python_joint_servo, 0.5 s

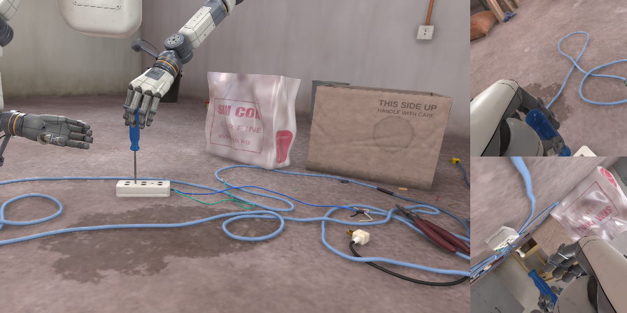R joints 26 20 -79 31 -5 66 -73, 391 -26 122, 74 67 3, -64 72 -28, 50, tips 15 14 124, 21 79 125, 4 79 125, -12 80 122, -27 82 109. L joints 72 48 -123 95 -10 -13 113, 432 115 187, -2 -28 -96, -90 42 -10, 10, tips 17 -34 123, 21 -57 126, 4 -61 124, -13 -52 122, -28 -55 109. Torso joints 15. Camera 1246 157 329, -93 25 -26, 24 97 7
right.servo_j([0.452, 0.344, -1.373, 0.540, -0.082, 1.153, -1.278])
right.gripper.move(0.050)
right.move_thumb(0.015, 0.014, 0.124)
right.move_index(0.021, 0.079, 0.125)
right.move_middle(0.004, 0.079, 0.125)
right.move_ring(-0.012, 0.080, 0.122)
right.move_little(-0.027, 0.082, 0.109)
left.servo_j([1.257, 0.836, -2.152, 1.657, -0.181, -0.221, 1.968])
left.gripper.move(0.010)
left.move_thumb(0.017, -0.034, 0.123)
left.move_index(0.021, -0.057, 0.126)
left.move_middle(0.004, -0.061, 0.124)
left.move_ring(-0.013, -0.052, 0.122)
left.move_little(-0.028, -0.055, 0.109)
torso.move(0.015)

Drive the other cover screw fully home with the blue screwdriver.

right.servo_j([0.452, 0.342, -1.373, 0.538, -0.082, 1.154, -1.278])
right.move_thumb(0.015, 0.014, 0.125)
right.move_middle(0.004, 0.080, 0.125)
left.servo_j([1.203, 0.575, -2.012, 0.970, -0.426, 0.883, 1.580])
left.gripper.move(0.001)
left.move_thumb(0.017, -0.063, 0.110)
left.move_index(0.020, -0.042, 0.120)
left.move_middle(0.005, -0.045, 0.116)
left.move_little(-0.028, -0.056, 0.109)
